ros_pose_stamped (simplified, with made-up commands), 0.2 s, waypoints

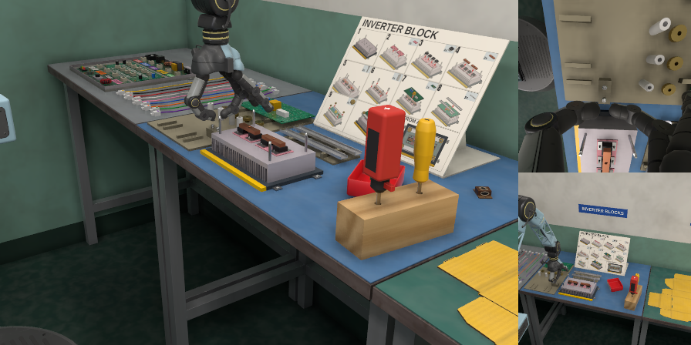R 636 -95 54, -1 0 -100, 99 -10 -1, 14, tips 0 -19 158, 30 124 157, 0 17 160, -30 125 156. Base. Camera -87 -1140 457, 58 71 -40, 78 -63 0
pose: {position: {x: 0.6357, y: -0.0951, z: 0.0543}, orientation: {x: -0.743, y: -0.669, z: 0.003, w: 0.003}}
gripper: {position: 0.0135}
thumb: {thumb_x: 0.0000, thumb_y: -0.0194, thumb_z: 0.1580}
index: {index_x: 0.0303, index_y: 0.1244, index_z: 0.1567}
middle: {middle_x: 0.0000, middle_y: 0.0174, middle_z: 0.1605}
ring: {ring_x: -0.0303, ring_y: 0.1250, ring_z: 0.1565}
base: {forward: 0.0000, left: 0.0000, turn_left: 0.000}

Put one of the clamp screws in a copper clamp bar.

pose: {position: {x: 0.6343, y: -0.0963, z: 0.0362}, orientation: {x: -0.743, y: -0.669, z: 0.003, w: 0.003}}
thumb: {thumb_x: 0.0000, thumb_y: -0.0198, thumb_z: 0.1581}
index: {index_x: 0.0303, index_y: 0.1241, index_z: 0.1570}
middle: {middle_x: 0.0000, middle_y: 0.0176, middle_z: 0.1604}
ring: {ring_x: -0.0303, ring_y: 0.1243, ring_z: 0.1564}
base: {forward: -0.0001, left: 0.0000, turn_left: 0.000}
